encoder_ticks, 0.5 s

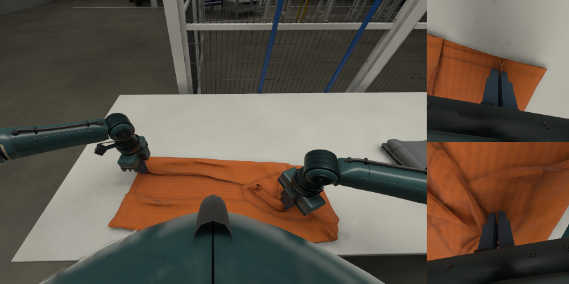R joints 53 63 -83 130 60 -80 -44, 307 -229 827, 1 1 -100, -93 -38 -1, 4. L joints 75 53 -99 102 76 -72 -40, 435 254 823, 0 1 -100, 100 -3 0, 3. Torso joints 410. Base. Head 0 48. Camera 108 0 1336, 67 0 -74, 0 -100 0
2652,2768,1106,3524,2732,1135,1543,4,2902,2648,922,3207,2915,1227,1595,3,410,0,0,2048,2047,2595

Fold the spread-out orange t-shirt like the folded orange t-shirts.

2649,2773,1105,3531,2729,1137,1546,19,2902,2651,922,3214,2913,1227,1600,18,410,0,0,2048,2046,2595
